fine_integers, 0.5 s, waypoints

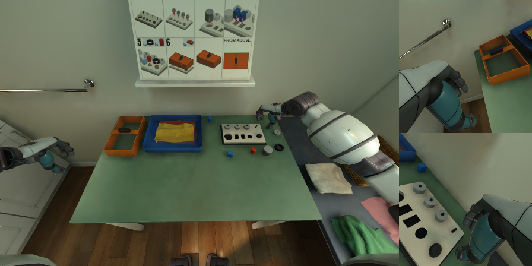R 721 -370 85, 2 -7 -100, 94 34 -1, 52, tips 21 22 153, 30 94 155, 6 94 155. L 440 548 161, -1 -1 -100, -97 -26 1, 56, tips 22 -19 154, 30 -96 155, 6 -96 155. Base. Head 0 52. Camera 171 0 692, 61 0 -79, 0 -100 0
72055,-37016,8499,17696,25332,-691,5195,2120,2183,15305,2993,9417,15454,615,9420,15472,43980,54831,16095,24826,-19075,-63,5648,2168,-1915,15355,2969,-9624,15458,596,-9580,15465,0,0,0,-17,9088

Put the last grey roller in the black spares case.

70276,-45236,6984,17961,25736,-210,5206,2112,2153,15296,3000,9447,15505,568,9350,15483,43972,54839,16093,24831,-19076,-82,5646,2185,-1922,15358,2966,-9636,15457,622,-9515,15450,-1,0,0,-14,9083
